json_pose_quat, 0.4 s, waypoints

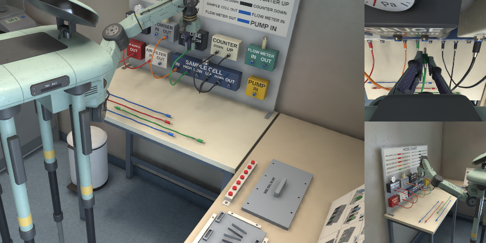R 839 69 272, 23 7 -97, 27 -96 0, 11. Base. Camera -470 -1130 984, 62 57 -54, 71 -70 8
{"arm": {"position": [0.839, 0.069, 0.272], "rotation": [0.018, -0.984, -0.134, -0.118], "gripper": 0.011}, "base": [0.000, 0.000, 0.000]}

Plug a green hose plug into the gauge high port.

{"arm": {"position": [0.841, 0.071, 0.272], "rotation": [0.018, -0.984, -0.133, -0.119], "gripper": 0.000}}
